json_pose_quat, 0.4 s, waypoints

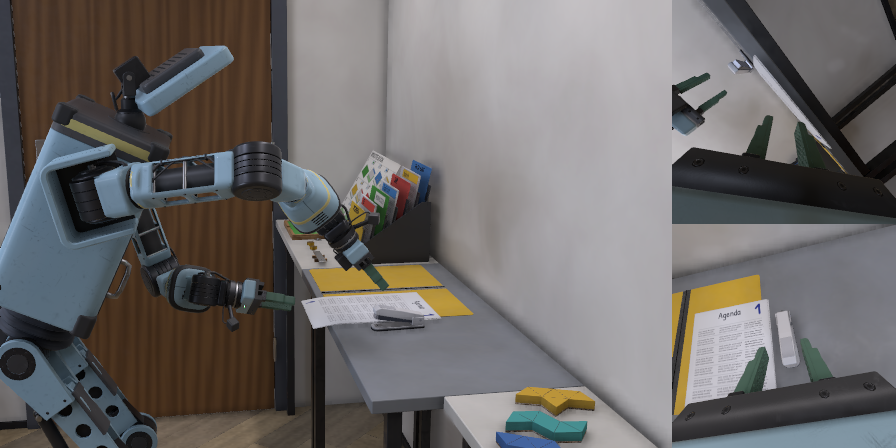R 662 -147 117, 63 4 -78, 6 -100 0, 46. L 465 -13 30, 98 1 -21, -13 79 -60, 32. Base. Camera 246 -1896 641, 17 96 -21, 98 -17 1
{"right": {"position": [0.662, -0.147, 0.117], "rotation": [0.011, -0.942, -0.027, -0.334], "gripper": 0.046}, "left": {"position": [0.465, -0.013, 0.030], "rotation": [0.596, -0.252, 0.736, -0.200], "gripper": 0.032}, "base": [0.000, 0.000, 0.000]}

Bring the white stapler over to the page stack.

{"right": {"rotation": [0.012, -0.942, -0.026, -0.334]}, "left": {"position": [0.460, -0.022, 0.029], "rotation": [0.629, -0.010, 0.777, -0.004]}}
